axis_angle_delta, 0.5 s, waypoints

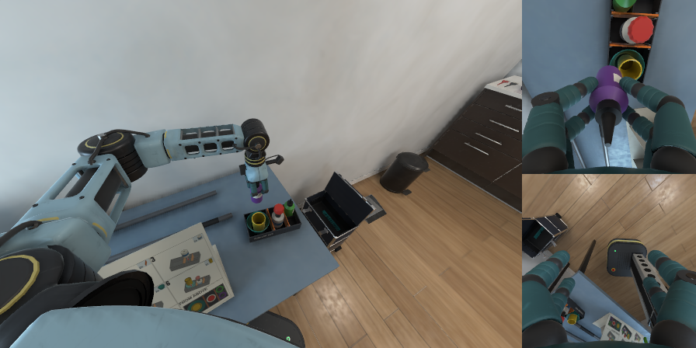R 220 -472 1194, 0 0 -100, -100 -6 0, 88, tips 19 -52 131, 19 52 131, -19 52 131, -19 -52 131. L 474 153 1011, 0 0 -100, -81 -59 0, 23, tips 19 19 130, 19 -20 130, -19 -19 130, -19 19 130. Base. Head 18 48. Camera 128 23 1498, 63 21 -74, 31 -95 0

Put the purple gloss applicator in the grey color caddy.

right position: 0.0 -0.1 0.0; gripper: 8.8; thumb: 0.0 0.0 0.0; index: 0.0 -0.1 0.0; middle: 0.0 0.0 0.0; ring: 0.0 0.0 0.0
left position: 1.1 -14.9 -0.6; rotation: -0.13 -0.04 -0.99 2.3; gripper: 0.9; thumb: 0.0 -0.9 -0.3; index: 0.0 1.6 -0.6; middle: 0.0 1.5 -0.6; ring: 0.0 -1.4 -0.6
